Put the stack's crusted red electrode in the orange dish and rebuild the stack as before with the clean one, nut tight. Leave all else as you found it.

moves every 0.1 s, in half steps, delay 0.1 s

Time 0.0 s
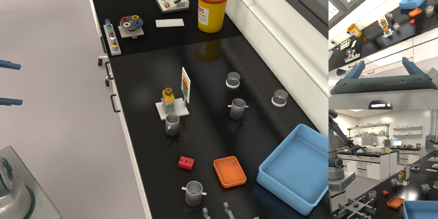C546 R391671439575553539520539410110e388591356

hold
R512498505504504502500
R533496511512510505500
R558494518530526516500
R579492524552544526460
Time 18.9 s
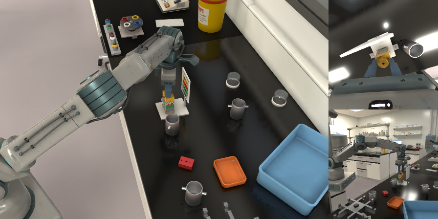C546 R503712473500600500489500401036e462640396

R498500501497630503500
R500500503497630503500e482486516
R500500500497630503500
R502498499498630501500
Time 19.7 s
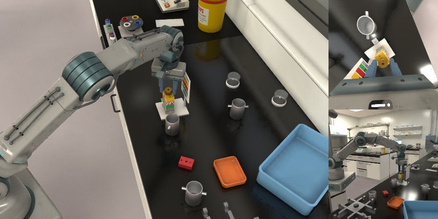C546 R503711472500600500405500533036e454632403

R500498500498630501500
R500498500498630501500
R500502500498630501500
R500500500498630501500
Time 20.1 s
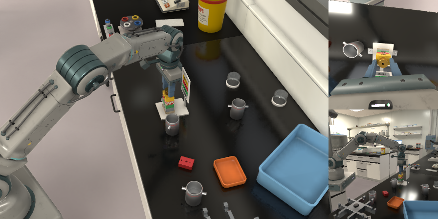C546 R503711472500600500466500594036e450630406

R500500500497630503500
R500500500497630503500e483496517
R500502500498630501500
R499500498498630501500
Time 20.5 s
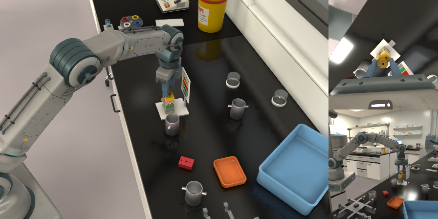C546 R503711472500600500552500585036e446629411

R499498498498630501500
R500500500498628501500
R500500500498628501500
R500500500498624501500
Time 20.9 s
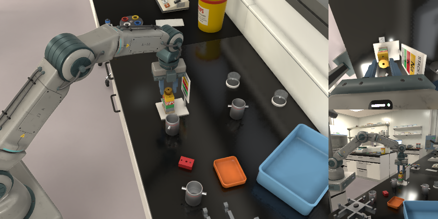C546 R503711472500600500599500513036e441628415

R500500500498598501500
R502500499498568501500
R502500499498550501500
R500500500500546500500
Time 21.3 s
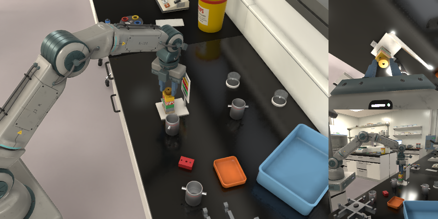C546 R503711472500600500585500447036e438628419

R500502500500546500500e474508531
R500500500499538498500e462512544
R500500503499520498500
hold
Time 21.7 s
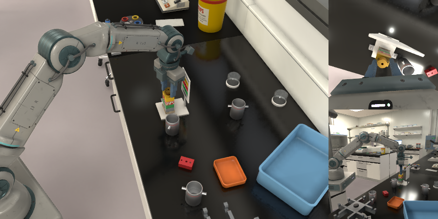C546 R503711472500600500564500423036e434629424

hold
hold
R498500501500450500464
R499498498500400500500
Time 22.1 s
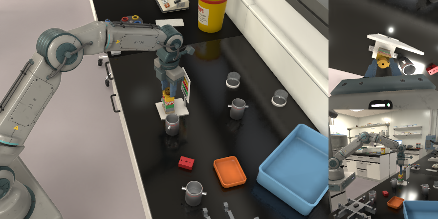C546 R503711472500600500562500422036e433630425

R500498497502372499500
R499498498503370500500
R500498500503370500500
R500498500503370500500
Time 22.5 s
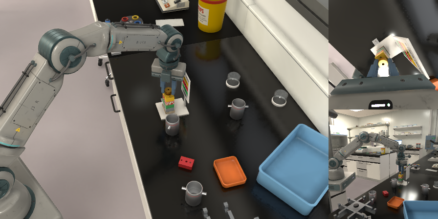C546 R503711472500600500599500486027e436629422

R500498500503370500500
R500498500504370499500
R500498500504370499500
R500498500504370499500
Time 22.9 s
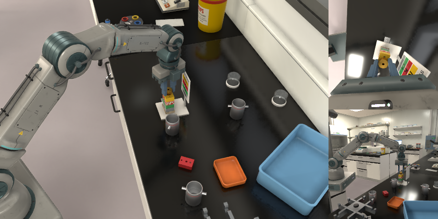C546 R503711472500600499573501569027e439628418

R500498500504370499500
R498498501504370499500
R498498501504370499500
R498498501506370500500
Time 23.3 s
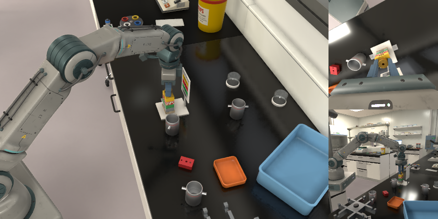C546 R503711472500600498492502600027e443629414

R498498501506372500500
R498498501506372500500
R498498501506370500500
R498498501506370500500
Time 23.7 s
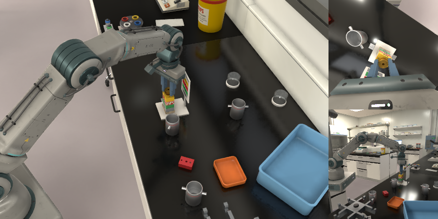C546 R503711472500600498418501557027e447629410

R498498501506370500500
R498498501506370500500e527512471
R498498501503370500500
R498498501503370500500
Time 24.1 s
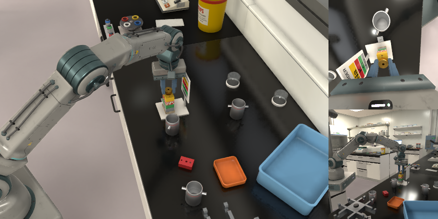C546 R503711472500600499404500471027e451631405

R498498501504370499500
R498498501504370499500
R498498501504370499500
R498498501504370499500
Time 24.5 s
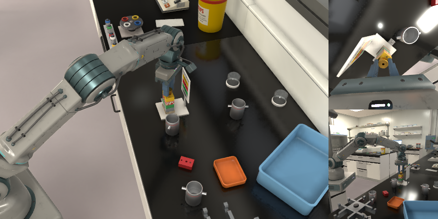C546 R503712472500600499462499407027e455634401

R498498501507370499500
R498498501507376499500
R498498501506404500500
R498498501506438500500
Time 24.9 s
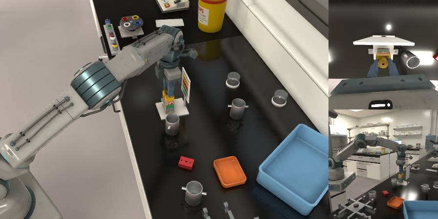C546 R503712472501600498548498412027e459637399

R498498501504458502500e512510484
R498498501504462502500
R498498501504462502500
R497498500504462502500e518518484
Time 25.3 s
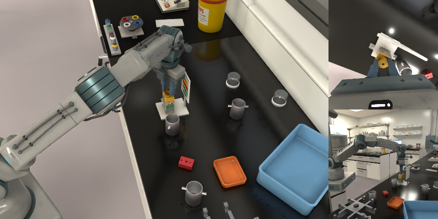C546 R503712472501600499576499435027e461639397

R497498500504468502500e536544471
R499498498504480502500
hold
hold
